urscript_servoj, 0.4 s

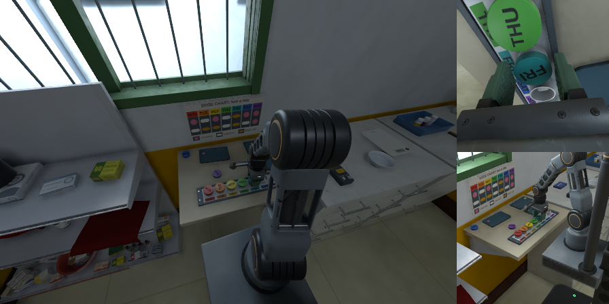R joints 17 12 133 0 35 -98, 368 -95 38, 0 1 -100, 99 -16 0, 53. Torso joints 480. Base. Camera 17 142 649, 66 -21 -72, -30 -95 0
servoj([0.3003, 0.2127, 2.3230, 0.0078, 0.6099, -1.7133])
rq_move(111)
set_torso([0.480])
set_base([0.000, 0.000, 0.0000])

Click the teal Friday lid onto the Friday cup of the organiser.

servoj([0.3000, 0.1801, 2.3158, 0.0071, 0.6478, -1.7122])
rq_move(179)
set_base([0.000, 0.000, 0.0001])
